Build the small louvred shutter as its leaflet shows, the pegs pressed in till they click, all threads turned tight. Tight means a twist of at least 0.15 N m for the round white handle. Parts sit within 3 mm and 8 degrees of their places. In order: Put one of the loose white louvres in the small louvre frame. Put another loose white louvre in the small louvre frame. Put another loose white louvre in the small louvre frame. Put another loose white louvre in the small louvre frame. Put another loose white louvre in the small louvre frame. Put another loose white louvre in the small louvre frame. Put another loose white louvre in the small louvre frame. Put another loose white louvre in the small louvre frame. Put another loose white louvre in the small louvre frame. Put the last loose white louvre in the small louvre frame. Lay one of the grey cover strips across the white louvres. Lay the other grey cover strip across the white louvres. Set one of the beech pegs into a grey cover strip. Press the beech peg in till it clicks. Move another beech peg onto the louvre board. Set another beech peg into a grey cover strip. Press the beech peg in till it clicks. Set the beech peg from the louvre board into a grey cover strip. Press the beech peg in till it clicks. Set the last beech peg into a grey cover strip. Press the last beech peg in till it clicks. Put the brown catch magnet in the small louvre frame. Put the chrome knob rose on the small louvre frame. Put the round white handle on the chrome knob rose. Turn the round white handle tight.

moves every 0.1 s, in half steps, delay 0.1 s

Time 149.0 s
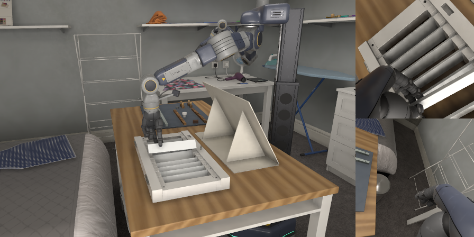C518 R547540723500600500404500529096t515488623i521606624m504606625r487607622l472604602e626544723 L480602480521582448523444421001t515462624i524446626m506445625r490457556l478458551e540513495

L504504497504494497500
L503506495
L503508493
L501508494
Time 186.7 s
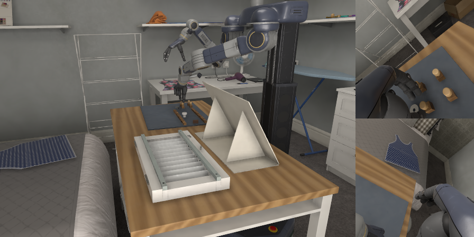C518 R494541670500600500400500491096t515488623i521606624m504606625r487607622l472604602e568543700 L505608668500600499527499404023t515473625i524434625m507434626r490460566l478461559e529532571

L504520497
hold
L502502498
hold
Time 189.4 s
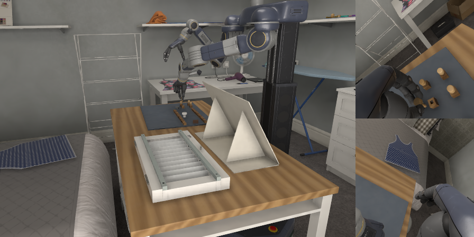C518 R494541670500600500400500491096t515488623i521606624m504606625r487607622l472604602e568543700 L503597660500600500531500405006t516463624i524441626m506443625r490460559l479461554e520524560

L467482382500482500500
L466490376500482498500i499508497r500499498l500499498
L466492376500482498500e482484389
L464494378498482500500e491482398
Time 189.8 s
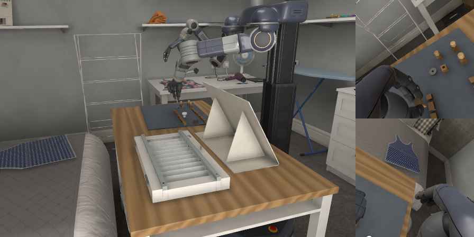C518 R494540669500600500400500491096t515488623i521606624m504606625r487607622l472604602e568543700 L495595637500600501542501409005t515463624i524441625m506443625r490458557l479459552e514520541

L464492378498482500500i498507498r499499499l500499500e501484395
L464492378500482498500e509486396
L464492378500482498500e516486403
L464492378500482500500e523488408
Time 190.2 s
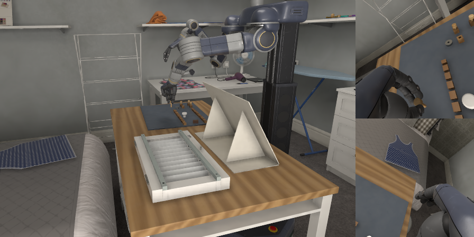C518 R494540670500600500400500491096t515488623i521606624m504606625r487607622l472604602e568544700 L487593610500600500555500416006t515463624i524441626m506443625r490458556l478458551e513517517

L466492378498482500500e530486411
L466492378498482498500e534484416
L464492380500482500500e538482424
L464492380500482500500e544484425
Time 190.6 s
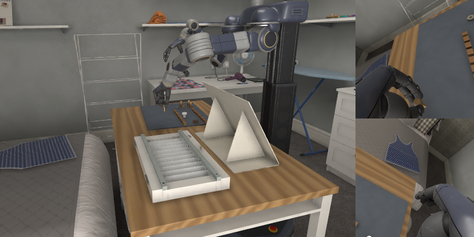C518 R494541670500600500400500491096t515488623i521606624m504606625r487607622l472604602e568544700 L478592583500600500566500425006t515463624i524441626m506443625r490458556l478458551e520513496

L464492378500482500500e545488435
L464492378500482500500e546490441
L464494378498482500500e543490449
L464492380498482500500e546498453
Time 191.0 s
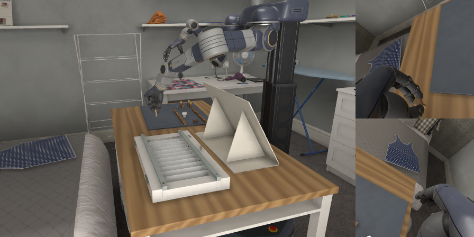C518 R494541670500600500400500491096t515488623i521606624m504606625r487607622l472604602e568543700 L470590556500600500576500435006t515463624i524441626m506443625r490458556l478458551e530510481

L463492380500482500500e546506457
L467504384500482498500e538516468
L470516391500482498500e531526477
L476526421500486500500e517524490
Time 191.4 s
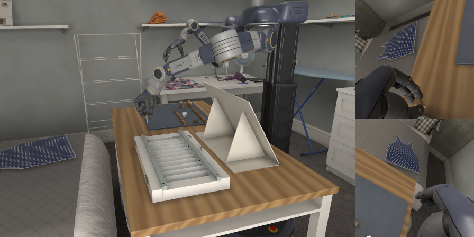C518 R494540669500600500400500491096t515488623i521606624m504606625r487607622l472604602e568544700 L461590530501600500584500446006t515463624i524441626m506443625r490458556l478458551e540511471

L487532449498490502500
L495520477
hold
L502498502500500500500
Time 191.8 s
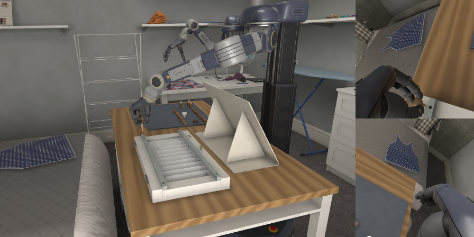C518 R494540669500600500400500491096t515488623i521606624m504606625r487607622l472604602e568544700 L458596521500600500587500451006t515463624i524441626m506443625r490458556l478458551e543516470

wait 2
L502500500
Lt501488496i498508497
hold
L500500502
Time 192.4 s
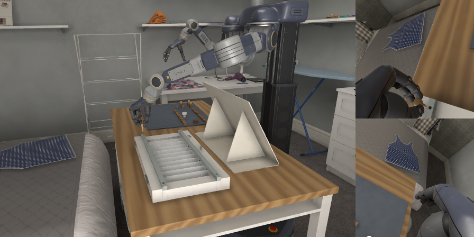C518 R494540669500600500400500491096t515488623i521606624m504606625r487607622l472604602e568544700 L458595521500600500587500451006t515463624i524441625m506443625r490458556l478458551e543516470

hold
L502500500
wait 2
L504504497504500499500
L504508497508500499500
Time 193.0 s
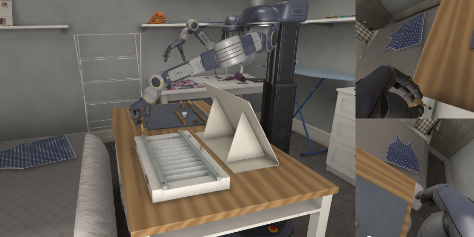C518 R494540669500600500400500491096t515488623i521606624m504606625r487607622l472604602e568544700 L458596521500600500587500451006t515463624i523441625m506443625r490458556l478458551e543516470

L503514495508500499500
L504518497
L502518498502500500500
L502516500
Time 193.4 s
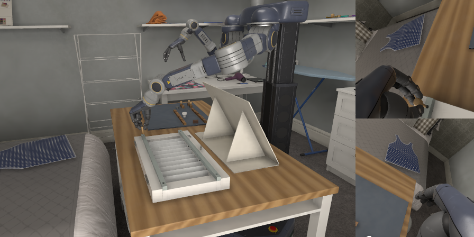C518 R494540669500600500400500491096t515488623i521606624m504606625r487607622l472604602e568544700 L458599521501600505587501451006t515463624i523441625m506443625r490458556l478458551e544522470

L502514502
L502516502
L502516500
L504514499
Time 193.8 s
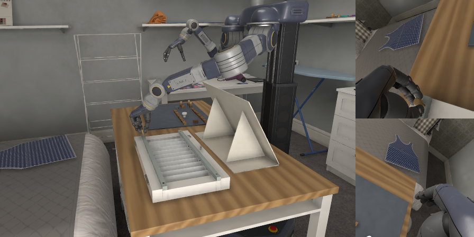C518 R494540669500600500400500491096t515488623i521606624m504606625r487607622l472604602e568544700 L458603521501600505587501451006t515463624i523441625m506443625r490458556l478458551e544524470

L504512499
Lt500488496i499508497m500505498
hold
hold
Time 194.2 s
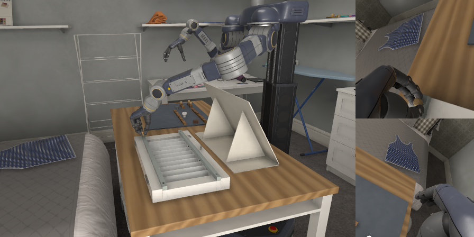C518 R494540669500600500400500491096t515488623i521606624m504606625r487607622l472604602e568544700 L458604521501600505587502451005t515463624i524441625m506444625r490458556l478458551e544525471

Lt500494498i499504499m500502499
Lt501500500i499500500m499500500
Lt500501500i500498500m500499500
Lt500502500i500497500m500497500
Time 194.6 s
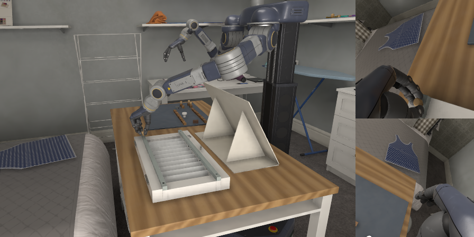C518 R494540669500600500400500491096t515488623i521606624m504606625r487607622l472604602e568544700 L458604521501600505587502451007t515464624i524441625m506443625r490458556l478458551e544525471

Lt500503500i500496500m500496500
Lt500507500i500493500m500492500r500501502l500501501
Lt500506500i500496500r501503503l500500503
Li500499500m500496500r500501506l501502505
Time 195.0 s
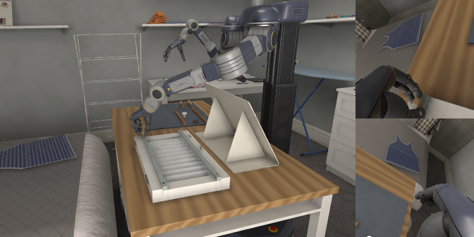C518 R494540669500600500400500491096t515488623i521606624m504606625r487607622l472604602e568544700 L458605521501600505587501451016t515468625i524436625m506438625r490458557l478458551e544526471

Lt500501500r500501504l500501503
Ll501502503
Lr500500502l501501503
L502494500r500500502
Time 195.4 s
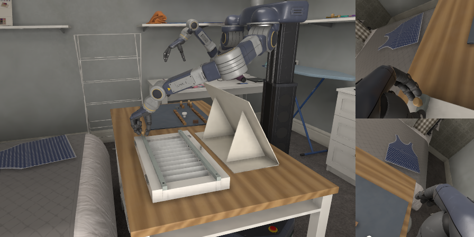C518 R494540669500600500400500491096t515488623i521606624m504606625r487607622l472604602e568544700 L458605521501600505587501451022t515472625i524435625m506434625r490460562l478461557e544526471

L502484500498500500500r500500502
L502472502492500501500r500500502l500500502e486462500
L509474495490500501500r500500502l500500501
L517486479
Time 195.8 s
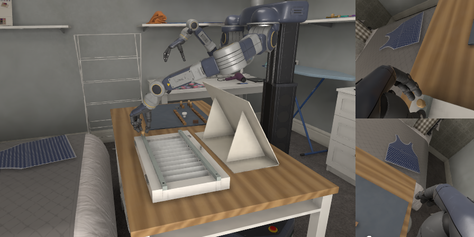C518 R494540669500600500400500491096t515488623i521606624m504606625r487607622l472604602e568544700 L459600520500600500587500451022t515472625i524435625m506434625r490460565l479461559e543519470

L517500477
L510506488
L505510495
L504512497
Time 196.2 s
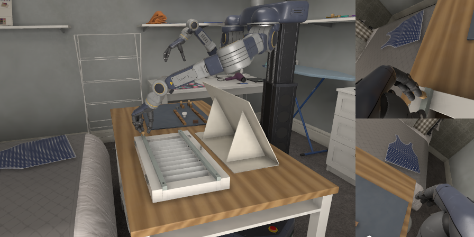C518 R494540669500600500400500491096t515488623i521606624m504606625r487607622l472604602e568544700 L461601517500600500587500451022t515472625i524435625m506434625r490460566l479461559e546520468

L504516499
L504520497i500498501
L506522497
L508524497
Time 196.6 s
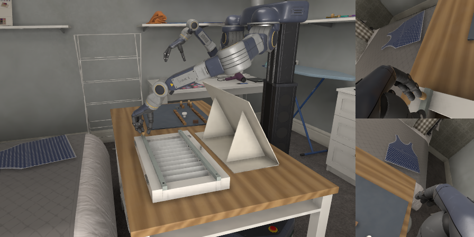C518 R494540670500600500400500491096t515488623i521606624m504606625r487607622l472604602e568544700 L461602517499600501587501451021t515472625i523437625m506434625r490460566l479461559e546521468

L506524497i500497501
L507524495
L507522495i500497501
Li501496502
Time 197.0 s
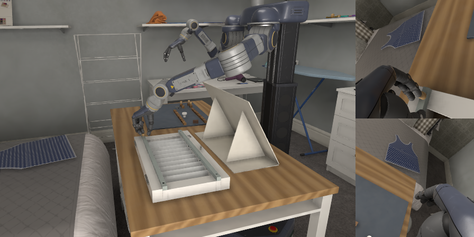C518 R494540670500600500400500491096t515488623i521606624m504606625r487607622l472604602e568544700 L461603517499600501587502451022t515472625i523436625m506434625r490460566l479461559e546523468

hold
hold
L508512497i500495502e492494503
L506498497i500494502e492484501
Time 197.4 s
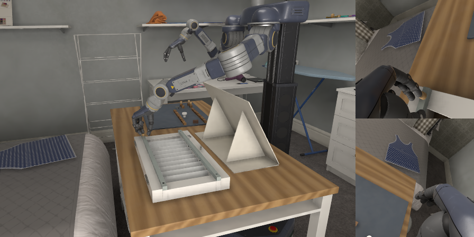C518 R494541670500600500400500491096t515488623i521606624m504606625r487607622l472604602e568544700 L461603517499600501587501451022t515472625i524435626m506434625r490460566l479461559e546522468

L502472500e494474499
L501446510i501496500e495460497
L505442550i500502499e481452507
L507456594i500503499e455450527
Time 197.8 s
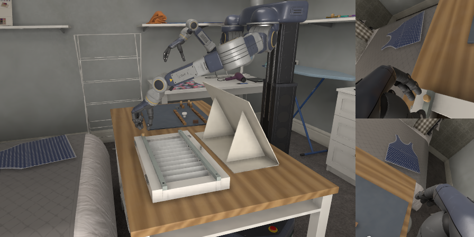C518 R494540669500600500400500491096t515488623i521606624m504606625r487607622l472604602e568543700 L461596519500600500587500451024t515472625i524431627m506434625r490460566l479461559e546517468

L507480620e438462545
L509498630i500502499e434484558
L509506634e438504561
L511506632e439514569
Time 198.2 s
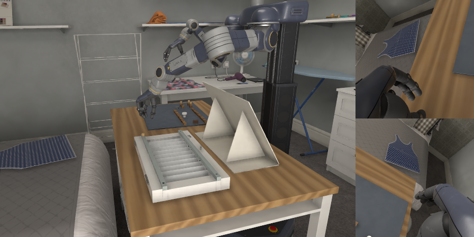C518 R494540670500600500400500491096t515488623i521606624m504606625r487607622l472604602e568543700 L463592546501600499587499451022t515472625i524434625m506434625r490460566l479461559e534509477

L513506632e442520577
L517504631e449524580
L523504630e454528587
L529506629e461524591
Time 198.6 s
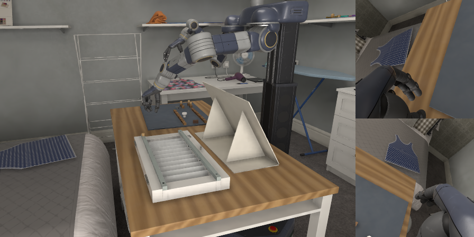C518 R494540670500600500400500491096t515488623i521606624m504606625r487607622l472604602e568543700 L466594575501600500587499451022t515472625i524435625m506434625r490460566l479461559e522513493

L534506626e466520598
L542506623e474520599
L548506620e482522602
L554506620e491520602
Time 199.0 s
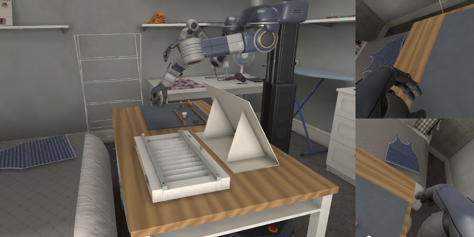C518 R494541670500600500400500491096t515488623i521606624m504606625r487607622l472604602e568544700 L474595604501600500587499451022t515472625i524435625m506434625r490460566l479461559e514518515

L561506616e497514607
L569504613e505512606
L574504609e515516603
L578504606e523514606
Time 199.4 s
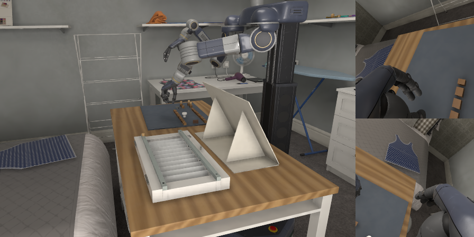C518 R494541670500600500400500491096t515488623i521606624m504606625r487607622l472604602e568544700 L488597630501600499587499451022t515472625i524435625m506434625r490460566l479461559e514521538

L580506604e533512604
L582506603e544512607
L582504603e554510607
L581504601e565508604
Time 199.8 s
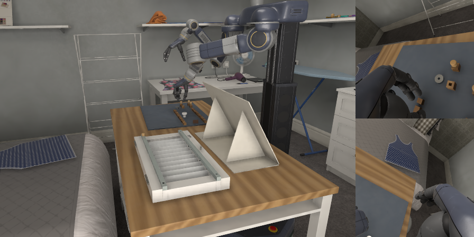C518 R494541670500600500400500491096t515488623i521606624m504606625r487607622l472604602e568543700 L505598654501600499587499451022t515472625i524435625m506434625r490460566l479461559e521524562

L569502585
L554502563
L529502532
hold
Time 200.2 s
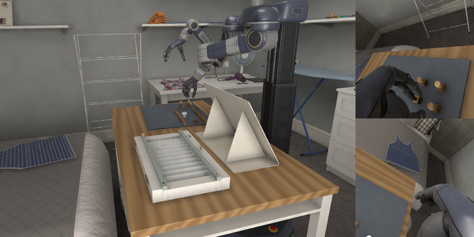C518 R494541670500600500400500491096t515488623i521606624m504606625r487607622l472604602e568543700 L519599671501600499587499451022t515472625i524435625m506434625r490460566l479461559e535526581

L500498498
hold
L504502497
L504516499
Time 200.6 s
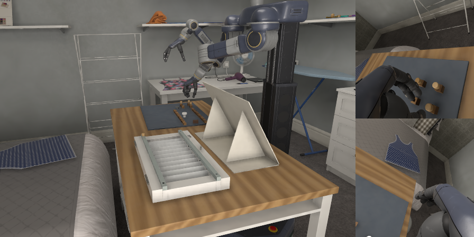C518 R494541669500600500400500491096t515488623i521606624m504606625r487607622l472604602e568543700 L519600671501600500587499451022t515472625i524435625m506434625r490460566l479461559e536526582

L504530499500500502500
L504538497
L501538496
L500530498
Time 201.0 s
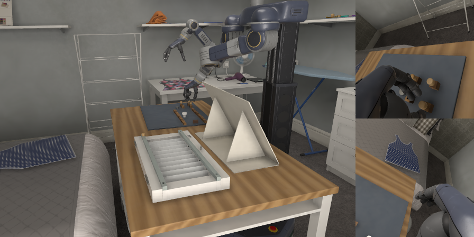C518 R494540670500600500400500491096t515488623i521606624m504606625r487607622l472604602e568543700 L519607671500600500587500451022t515472625i524435625m506434625r490460566l479461559e538529583

L504520497
L504508497
L502502498
hold
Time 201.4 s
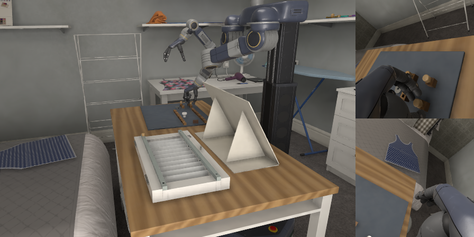C518 R494540670500600500400500491096t515488623i521606624m504606625r487607622l472604602e568543700 L519611671500600500587500451022t515472625i524435625m506434625r490460566l479461559e540532583

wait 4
L503496495
hold
hold
hold
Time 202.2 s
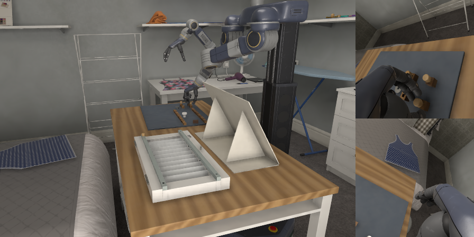C518 R494540670500600500400500491096t515488623i521606624m504606625r487607622l472604602e568543700 L519611671500600500587500451022t515472625i524435625m506434625r490460566l479461559e540532583

Lt500495500i500504500m500505500
hold
Lt500494500i500504500m500505500
Lt500495500i500504500m500505500
Lt500495500i500504500m500505500
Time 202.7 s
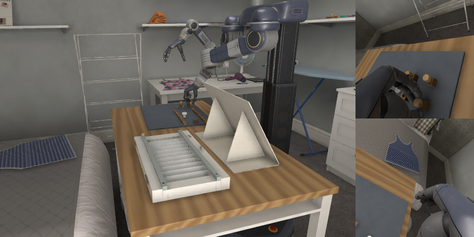C518 R494541670500600500400500491096t515488623i521606624m504606625r487607622l472604602e568543700 L519611671500600500587500451013t515467625i524439625m506439625r490460566l479461559e540532583

Lt500495500i500504500m500505500
Lt500497499i499501500m500501499
Lt501492497i499502499m500502498r500500499l500500499
Lt501487495i499505498m500505497r500500497l501500497
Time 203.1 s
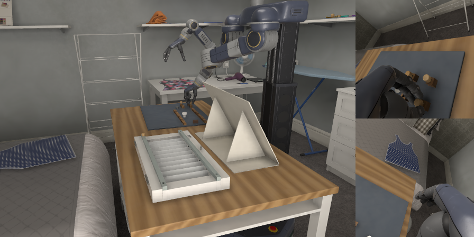C518 R494540670500600500400500491096t515488623i521606624m504606625r487607622l472604602e568543700 L519610671500600500587500451008t515465625i524441626m506443626r490460566l479461559e540532583

Lt501487495i499506497m500506497
L502482498t501488496i499507497m500507497r500500497l501499497
L502454498r500500497e483472496
L499432480502498500500l500500498e461460481
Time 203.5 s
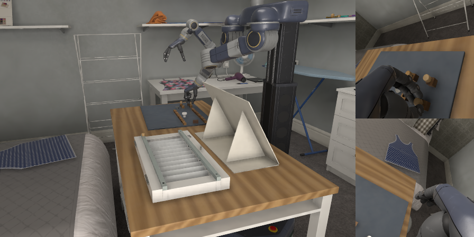C518 R494541670500600500400500491096t515488623i521606624m504606625r487607622l472604602e568543700 L519609671500600500587500451005t515462624i524441625m506442625r490460563l479461556e539531583

L494422444500494500500i498507498r500500497l500500498e438456450
L489430411500492500500e429462427
L488446387500490500500r500499497l500499498e430468409
L488458376500490498500e439474400
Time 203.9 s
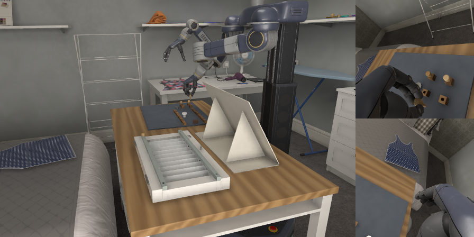C518 R494541670500600500400500491096t515488623i521606624m504606625r487607622l472604602e568543700 L517593657499600501589501455005t515463624i524441625m506443625r490460559l479460554e523521567

L488462374498490498500e451476398
L486462375498488498500m500506498r500499499l500499499e461472397
L486462377498488500500e471476395
L488462374498488500500e481476394
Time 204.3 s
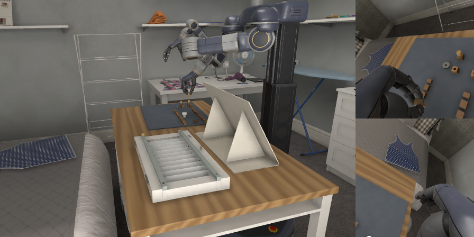C518 R494541670500600500400500491096t515488623i521606624m504606625r487607622l472604602e568543700 L514585633500600501593501462006t515463624i524441625m506443625r490459557l478459552e515516549

L488462374500488498500m499506497r499499499l500499499e490472390
L486464375500490498500e499468381
L486462375498490500500e509468381
L486464375498488500500e523470379
